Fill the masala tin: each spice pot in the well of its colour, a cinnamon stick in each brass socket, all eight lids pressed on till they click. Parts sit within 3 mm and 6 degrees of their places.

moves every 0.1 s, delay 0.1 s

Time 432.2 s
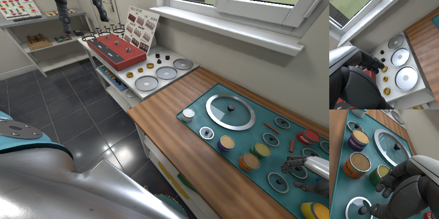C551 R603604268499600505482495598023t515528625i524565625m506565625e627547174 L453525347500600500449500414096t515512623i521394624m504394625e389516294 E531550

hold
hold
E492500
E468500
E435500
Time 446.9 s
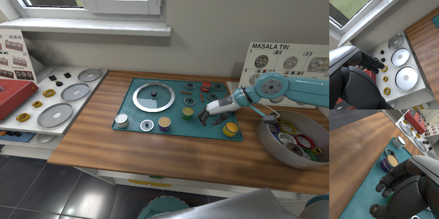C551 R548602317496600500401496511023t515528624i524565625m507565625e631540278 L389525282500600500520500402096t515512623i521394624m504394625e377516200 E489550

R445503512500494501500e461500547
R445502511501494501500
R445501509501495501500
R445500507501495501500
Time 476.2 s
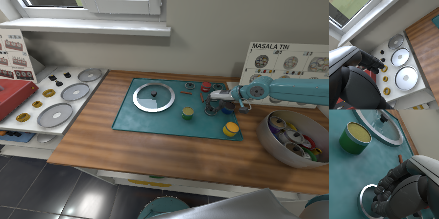C551 R565617348496600503425495566010t515534624i524559625m506558626e628539283 L389525282500600500520500402096t515512623i521394624m504394625e377516200 E489550

Rt500501499i500499499m500499499
Rt500506498i499498499m500497498
Rt501512496i499496498m499496497
Rt501514495i499495498m499494497
R500498500t501513496i499494498
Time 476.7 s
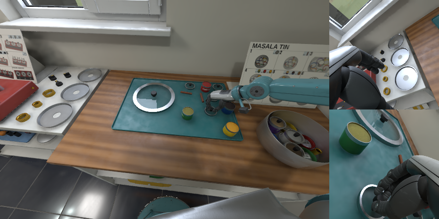C551 R565617348496600503425495566008t515535624i524558625m506557625e628539283 L389525282500600500520500402096t515512623i521394624m504394625e377516200 E489550

R500489500m500494497
R500479499t501511497
R502474494
R506475488
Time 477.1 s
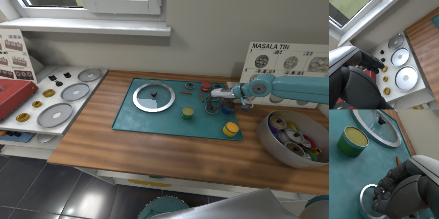C551 R565612348496600503425495566006t515536624i524558625m506557625e629538281 L389525282500600500520500402096t515512623i521394624m504394625e377516200 E489550

R510478479
R513481470
R517483462
R519483459
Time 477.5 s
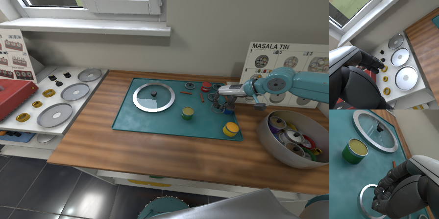C551 R569603339496600503425495566006t516536624i524558625m506557625e635539270 L389525282500600500520500402096t515512623i521394624m504394625e377516200 E489550

R518483460500500500500
R516484464
R513492472
R510500481
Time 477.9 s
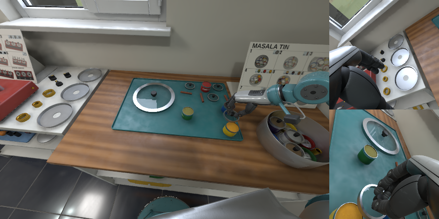C551 R576596323496600504425494566006t516536624i524558625m506557625e640544250 L389525282500600500520500402096t515512623i521394624m504394625e377516200 E489550

R505503491
R502501497
hold
R500500500
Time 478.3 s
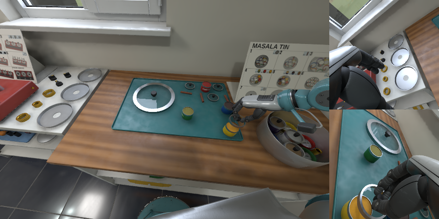C551 R579596318496600503425495566006t516536624i524558625m506557625e640546243 L389525282500600500520500402096t515512623i521394624m504394625e377516200 E489550

hold
R500506500499500500500
R501515501497500501500e500501503
R501521501497500501500e500501505
R501520501e500500504
